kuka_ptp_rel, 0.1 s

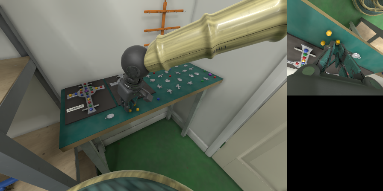R joints 136 5 80 122 117 48 -144, 379 281 30, 9 33 -94, -97 26 0, 13. Torso joints 260. Camera 123 44 369, 66 39 -64, 51 -86 0

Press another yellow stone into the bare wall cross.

GRIP(0.0)
